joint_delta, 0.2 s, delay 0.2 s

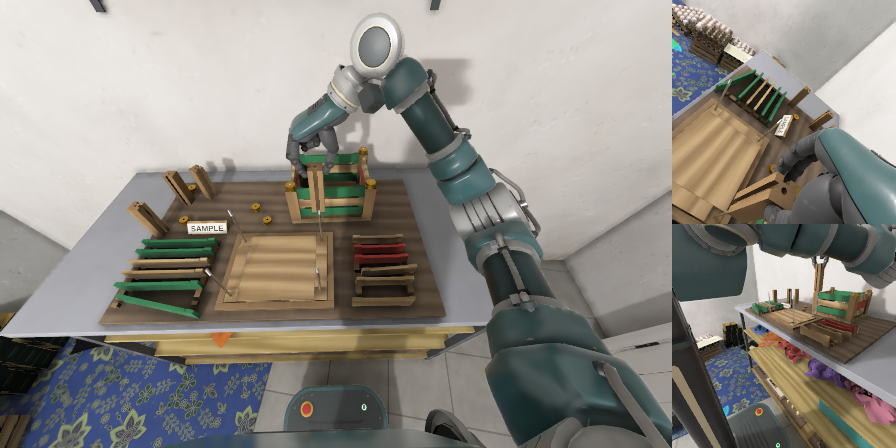R joints 73 20 -42 93 90 -98 -24, 508 31 1080, 1 0 -100, 0 100 0, 25, tips 15 26 124, 23 66 125, 6 66 125, -10 42 56, -22 41 51. Torso joints 648. Base. Camera 131 -4 1364, 63 -1 -78, -2 -100 0

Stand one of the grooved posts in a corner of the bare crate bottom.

R489504497505494507497485t501514497i499493498m500493497r499499501l500500500 B500500500
